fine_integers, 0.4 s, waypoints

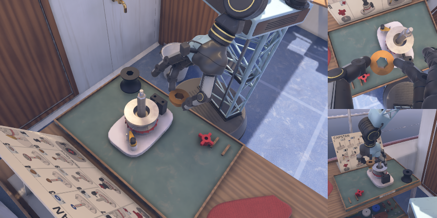R 549 369 217, 47 1 -88, 1 -100 0, 50, tips 0 -38 176, 30 95 176, 0 35 178, -30 94 176. Camera 820 709 699, -34 -51 -79, -88 47 7
54858,36934,21742,-30469,-210,-7550,4972,0,-3806,17566,3034,9515,17581,0,3496,17782,-3034,9438,17626

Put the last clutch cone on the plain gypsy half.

58317,34297,27019,-29415,-4430,-7336,3527,0,-1763,17064,3034,9413,17591,0,429,16799,-3034,9424,17629
